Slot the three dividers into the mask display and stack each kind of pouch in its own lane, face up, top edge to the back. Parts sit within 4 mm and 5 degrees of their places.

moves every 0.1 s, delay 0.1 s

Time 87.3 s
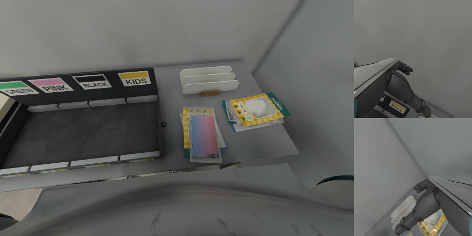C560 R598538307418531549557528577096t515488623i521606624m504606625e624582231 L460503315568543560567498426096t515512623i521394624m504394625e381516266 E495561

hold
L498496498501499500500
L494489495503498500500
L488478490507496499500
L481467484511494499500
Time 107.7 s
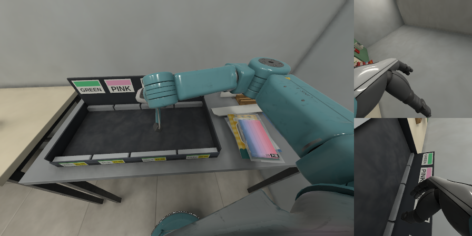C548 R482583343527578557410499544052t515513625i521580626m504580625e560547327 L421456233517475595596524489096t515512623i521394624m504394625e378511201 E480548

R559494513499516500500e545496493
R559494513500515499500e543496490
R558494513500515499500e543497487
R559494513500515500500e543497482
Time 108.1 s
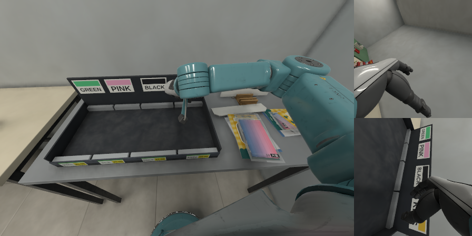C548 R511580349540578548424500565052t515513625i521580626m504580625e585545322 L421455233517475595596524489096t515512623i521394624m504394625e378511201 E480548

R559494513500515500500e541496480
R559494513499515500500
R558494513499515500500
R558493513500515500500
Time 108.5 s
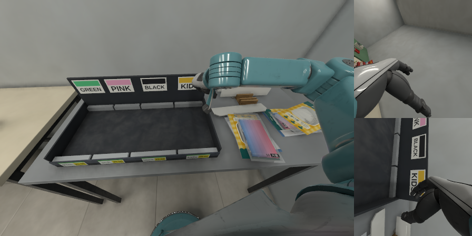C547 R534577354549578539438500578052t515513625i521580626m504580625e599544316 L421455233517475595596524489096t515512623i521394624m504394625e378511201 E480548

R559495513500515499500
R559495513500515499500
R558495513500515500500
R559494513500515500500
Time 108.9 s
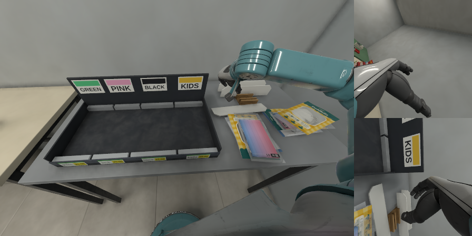C548 R560575360556578527457500590052t515513625i521580626m504580625e613544304 L421455233517475595596524489096t515512623i521394624m504394625e378511201 E480548

R559494514500514500500
R558495514500514500500
R555495512500514500500
R550495511500512500500
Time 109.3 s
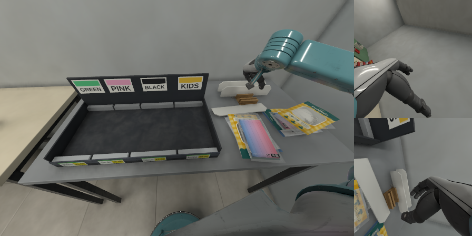C548 R586572365560579513477500597052t515513625i521580626m504580625e621543293 L421455233517475595596524489096t515512623i521394624m504394625e378511201 E480548

R537496508501509500500
R523498505501506499500
R511499503
hold
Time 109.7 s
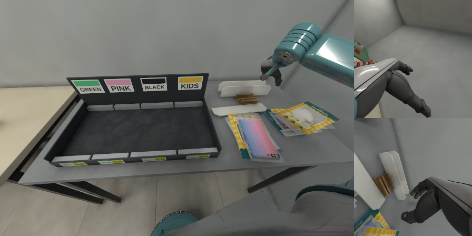C548 R602571369561579505492500600052t515513625i521580626m504580625e624543289 L421455233517475595596524489096t515512623i521394624m504394625e378511201 E480548

R500500500500500500500
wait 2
R501506498502499503500t500504500i500497500m500497500
R503513497504499508500t500506500i500491500m500492500
R506524495507498514500t500506500i500490500m500490500
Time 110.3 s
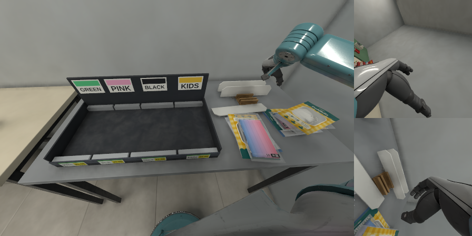C548 R603572369560580506492499600051t515514625i521580626m504580625e625543288 L421455233517475595596524489096t515512623i521394624m504394625e378511201 E480548

R507533493510496519500t500505500i500494500m500495500
R509541491512495523500t500505500i500497500m500496500e517498452
R510544490513495526500t500504500e513501452
R510545491512495526500t500502499i500497499
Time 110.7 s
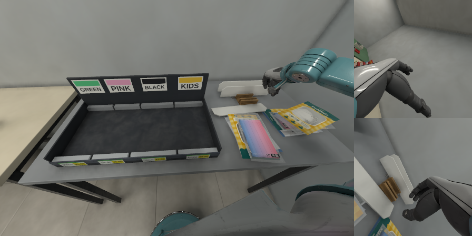C548 R606586367537591519489483598035t515521625i521570626m504571625e631542273 L421455233517475595596524489096t515512623i521394624m504394625e378511201 E480548

R510544492511495524500t501507498i500495499m500497499
R507538494508496519500t500501500i501500500m500499500
R504530496505497513500i500502500m500501500
R501520499503499507500
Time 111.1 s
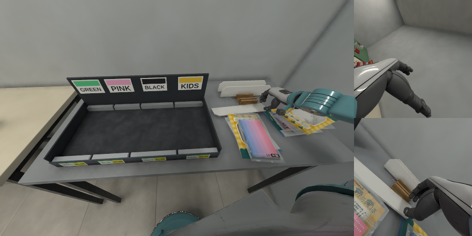C548 R608604364503594535492465593026t515526624i521567625m504568625e633544260 L421455233517475595596524489096t515512623i521394624m504394625e378511201 E480548

R499511501i500501500m500501500
R499505501
hold
hold
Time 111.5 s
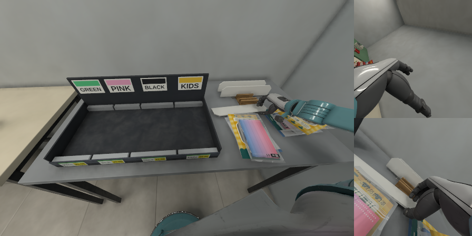C548 R608610364497593537493463592031t515524624i521569625m504570625e633547260 L421455233517475595596524489096t515512623i521394624m504394625e378511201 E480548

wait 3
R500502500
R500504501
R500505501
R501506501
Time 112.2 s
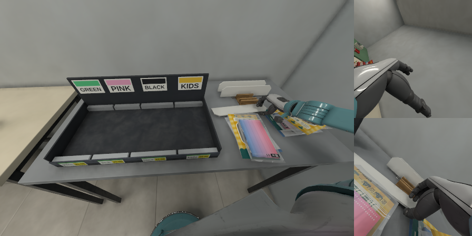C548 R608611364497593537493463593031t515524624i521569625m504570625e633548261 L421455233517475595596524489096t515512623i521394624m504394625e378511201 E480548

R501505501
R500505501
R499505502
R500506502500499500500
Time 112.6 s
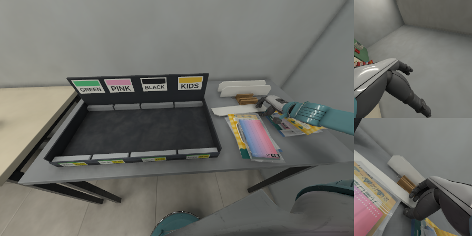C548 R608613364497593537493463593031t515524624i521569625m504570625e633549261 L421455233517475595596524489096t515512623i521394624m504394625e378511201 E480548

R500505501
R500505501
R500500500
hold
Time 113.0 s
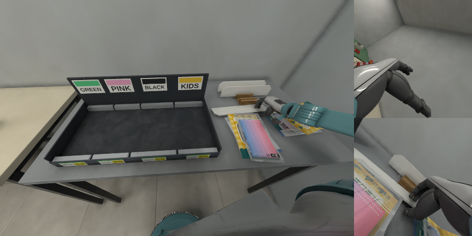C547 R608615365497593538493462592029t515525624i521569625m504570625e633550263 L421455233517475595596524489096t515512623i521394624m504394625e378511201 E480548

hold
hold
hold
hold
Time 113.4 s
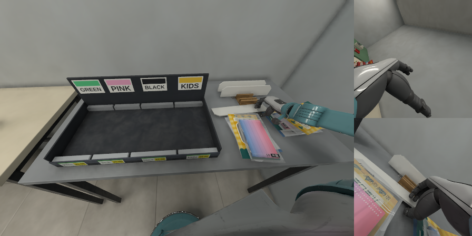C548 R608614365497593537493463592030t515525624i521569625m504570625e633549262 L421455233517475595596524489096t515512623i521394624m504394625e378511201 E480548

R501500500502500500500
R501499501505501501500
R501499503507501501500
R500499504507500500500
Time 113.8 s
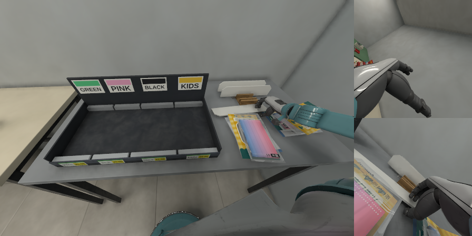C548 R609614365497591540493459591030t515525624i521569625m504570625e633552261 L421455233517475595596524489096t515512623i521394624m504394625e378511201 E480548

R499499504505500500500
R499499505
R500500505
R499500505
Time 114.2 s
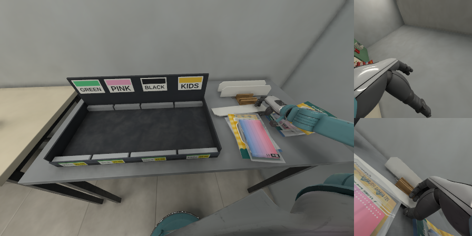C548 R608614367497588547494453588030t515524624i521569625m504570625e632557259 L421455233517475595596524489096t515512623i521394624m504394625e378511201 E480548

R499500505
R500500506
R500500506
R499499505t500502499
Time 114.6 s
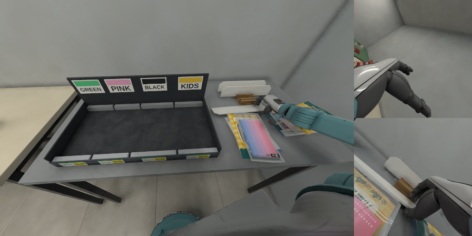C548 R608614370497588547494453588031t515523625i521569625m504570625e632557262 L421455233517475595596524489096t515512623i521394624m504394625e378511201 E480548

R500498505
R500497505t501502500
R500497504
R500498503
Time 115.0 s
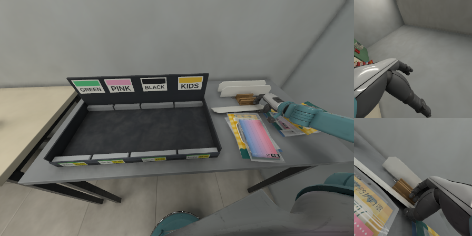C548 R608613372497588547494453588030t515524624i521569625m504570625e632556264 L421455233517475595596524489096t515512623i521394624m504394625e378511201 E480548

R500499502t500501500
hold
R500500501
hold
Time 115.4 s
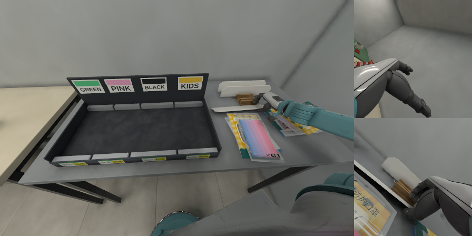C548 R608612373497588547494453588030t515524624i521569625m504570625e632555265 L421455233517475595596524489096t515512623i521394624m504394625e378511201 E480548

hold
R500497502498500500500
R500494505496499500500
R501492508494499499500
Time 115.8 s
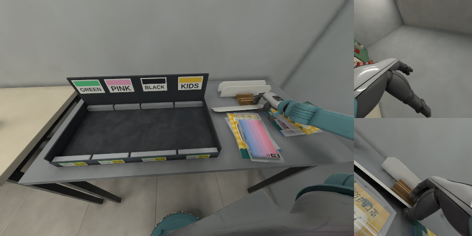C548 R608612373497589546494454589030t516525624i521569625m504570625e632554265 L421455233517475595596524489096t515512623i521394624m504394625e378511201 E480548

R500492510492500499500
R499492511490500499500t499500500
R498491512488500499500
R498492512486500499500
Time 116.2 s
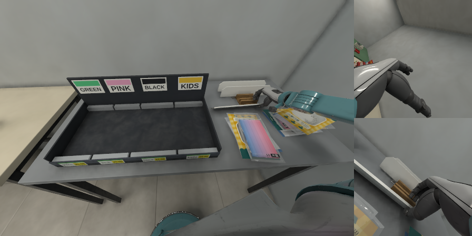C548 R608608377498594533493467594030t515524624i521569625m504570625e630545274 L421455233517475595596524489096t515512623i521394624m504394625e378511201 E480548

R497493513485500499500
R494494513485500497500
R491495511485500494500
R486497507489501490500
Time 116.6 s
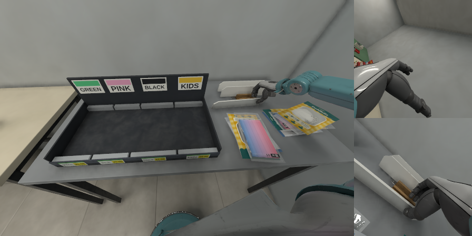C548 R607606381500599514492486599030t515524624i521569625m504570625e627545282 L421455233517475595596524489096t515512623i521394624m504394625e378511201 E480548

R482499503493501486500
R479500500497501483500
R476501499500500482500
R475501498501500482500
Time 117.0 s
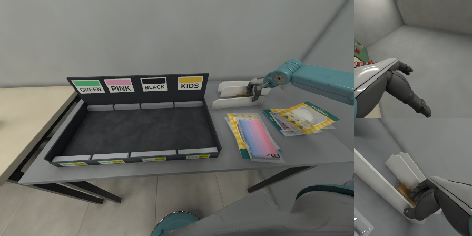C548 R600605382519598502492499600030t515524624i521569625m504570625e623546291 L421455233517475595596524489096t515512623i521394624m504394625e378511201 E480548

R476502498501500482500
R476503498501500482500
R476503498500500482500
R478502498500500484500
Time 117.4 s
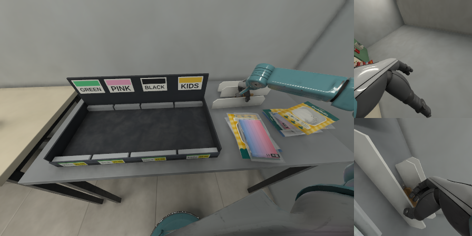C548 R591606381545589504492499600030t515524624i521569625m504570625e617548299 L421455233517475595596524489096t515512623i521394624m504394625e378511201 E480548

R482501499501500487500
R490501499500500492500
hold
hold
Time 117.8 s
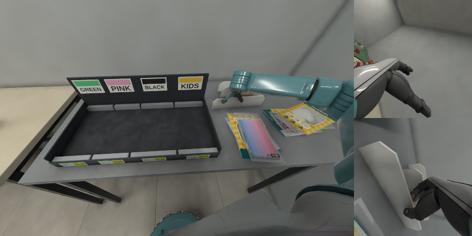C548 R584606381562579505492500600030t515524624i521569625m504570625e610550307 L421455233517475595596524489096t515512623i521394624m504394625e378511201 E480548

hold
R500500498
R500501497500499500500
R500502495500498500500
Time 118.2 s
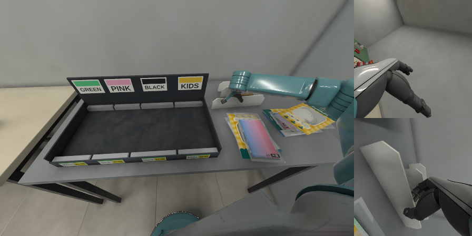C548 R584606380561579505492500600030t515524624i521569625m504570625e610550307 L421455233517475595596524489096t515512623i521394624m504394625e378511201 E480548

R500502494500497501500
R500501495500497501500
R500501496500498500500
hold
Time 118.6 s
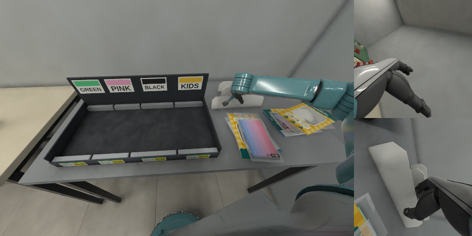C548 R584607378561579507488500599030t515524624i521569625m504570625e612550305 L421455233517475595596524489096t515512623i521394624m504394625e378511201 E480548

R500500499
hold
hold
R500500500t500503500i500498500m500497500
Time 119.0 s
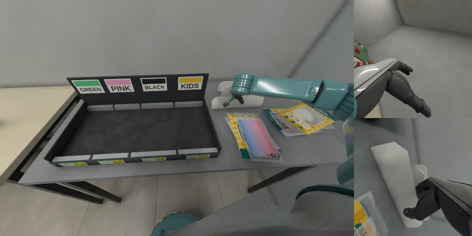C548 R584607378561579507488500599030t515524624i521569625m504570625e612550304 L421455233517475595596524489096t515512623i521394624m504394625e378511201 E480548

Rt500505500i500496500m500495500
Rt500505500m500495500
Rt500505500i500496500m500495500
Rt500504500i500496500m500495500
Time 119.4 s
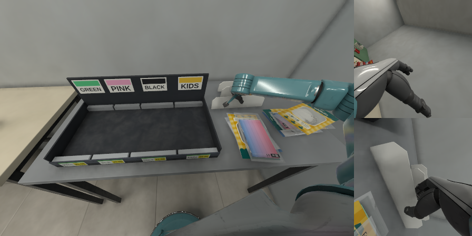C548 R584607378561579507488500599021t515529624i521566625m504565625e612550304 L421455233517475595596524489096t515512623i521394624m504394625e378511201 E480548

Rt500504500i500496500m500495500
Rt500504500i500496500m500495500
Rt500504500i500496500m500495500
Rt500505500i500496500m500495500
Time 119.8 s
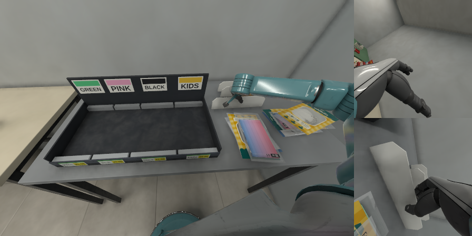C548 R584607378561579507488500599011t515534624i521561625m504559625e612550304 L421455233517475595596524489096t515512623i521394624m504394625e378511201 E480548

Rt500505500i500496500m500495500
Rt500505500i500496500m500494500
Rt500500499i500495500m500499499
Rt500500499i500495500m500500499
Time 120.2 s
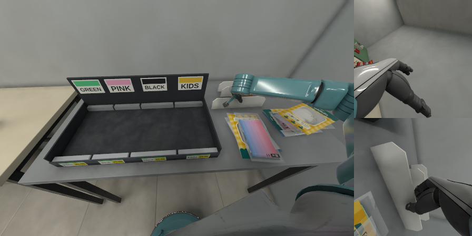C548 R584607378561579507488500599003t515537625i521556625m504555626e612550304 L421455233517475595596524489096t515512623i521394624m504394625e378511201 E480548

Ri500495500
Rt501510498i499497499m500496499
Rt502518495i499493496m500493498
Rt503523492i499490495m500492497
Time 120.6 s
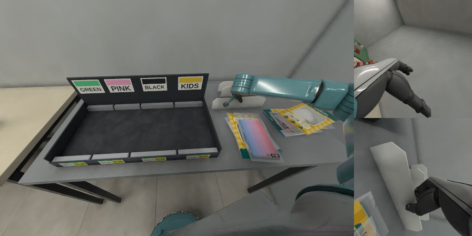C548 R584607378561579507488500599001t515538625i521554626m504554626e612550304 L421455233517475595596524489096t515512623i521394624m504394625e378511201 E480548

Rt502521492i499489494m501492496
Ri499488495m501491496
hold
hold
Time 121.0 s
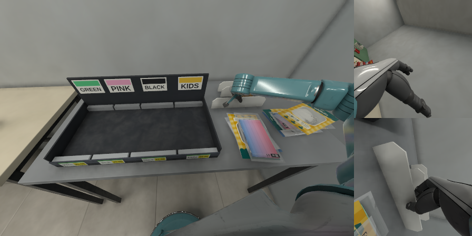C548 R584607378561579507488500599000t515539624i521554625m504554626e612550304 L421455233517475595596524489096t515512623i521394624m504394625e378511201 E480548

R500496500
R500491500
R500482500
R500474500
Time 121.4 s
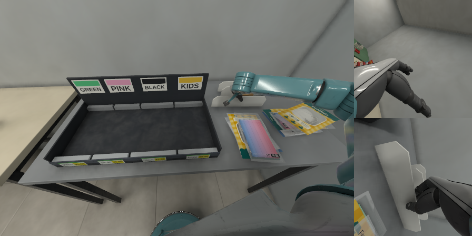C548 R584604378561579507488500599000t515539624i522554625m504554626e612549304 L421455233517475595596524489096t515512623i521394624m504394625e378511201 E480548

R499466500
R499462500e503487498
R500468500
R501477500
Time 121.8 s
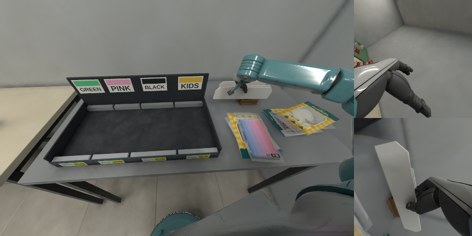C548 R584588378561579508488500599000t515539625i522554625m504554626e614544303 L421455232517475595596524489096t515512623i521394624m504394625e378510201 E480548

R500488500
hold
hold
hold
